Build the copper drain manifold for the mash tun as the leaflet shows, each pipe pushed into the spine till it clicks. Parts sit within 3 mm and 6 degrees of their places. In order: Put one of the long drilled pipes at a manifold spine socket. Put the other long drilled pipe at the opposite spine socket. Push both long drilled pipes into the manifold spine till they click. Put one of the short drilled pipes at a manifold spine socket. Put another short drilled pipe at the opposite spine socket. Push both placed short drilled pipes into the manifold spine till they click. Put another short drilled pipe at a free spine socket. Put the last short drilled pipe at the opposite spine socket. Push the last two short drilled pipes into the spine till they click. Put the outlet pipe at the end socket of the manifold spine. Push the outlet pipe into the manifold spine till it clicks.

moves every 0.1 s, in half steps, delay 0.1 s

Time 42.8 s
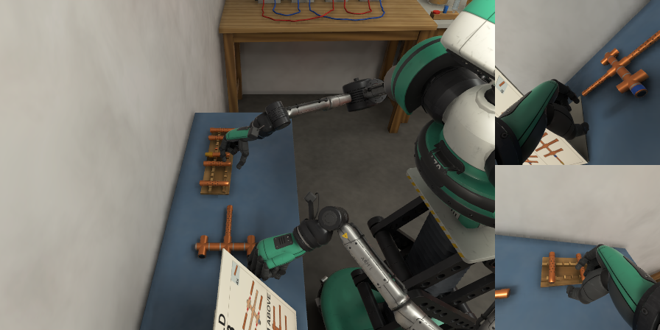C544 R480688459475595481420491560023t515520624i515573626m507543574r490540566l478539559e584660496 L508691357472595485596529503029t515484624i515424626m506456574r490460566l479461560e595669296

R478498615496558501500 L584502469530522538500
R478500615494558500500 L571504473528522533500
R478502615494558500500 L549506481522516525500
R477506612496556499500 L533506489514512517500
R477512606496556499500e463498483 L514504494
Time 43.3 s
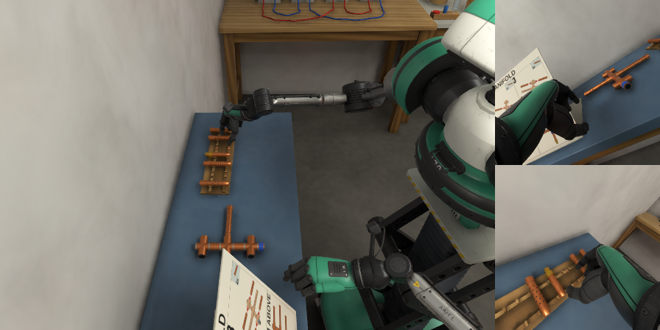C544 R474689489468594490461496592023t515520624i515573626m507543574r490540566l478539559e580661493 L524692352447584511584554497029t515484624i515424626m506456574r490460566l479461560e621658277

R480518594496556501500e458496479
R485522577496550501500 L500502500
R489524557498540499500
R494520534500526500500
R497514516500514500500
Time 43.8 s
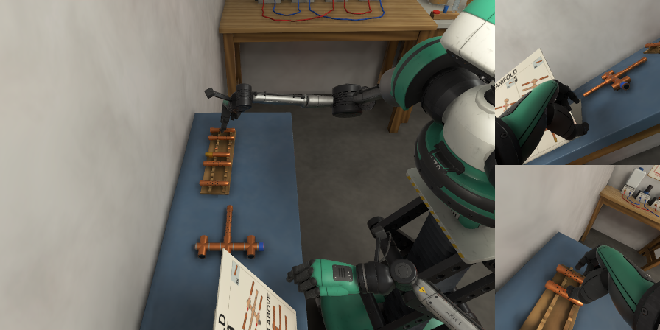C544 R470694508466594499499500600023t515520624i515573626m507543574r490540566l478539559e571661488 L524692352446584512584554497029t515484624i515424626m506456574r490460566l479461560e622658276

R498508506
hold
R500500500
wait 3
R501500502
R503502505500502500500
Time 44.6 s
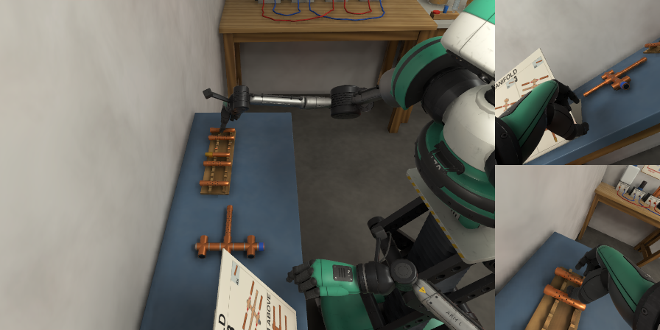C544 R470695509466594500501500600023t515520624i515573626m507543574r490540566l478539559e571661488 L524692352447584512584554497029t515484624i515424626m506456574r490460566l479461560e622658276

R505502506
R505506506502502501500
R505508506502502501500
R503514503
R503518503
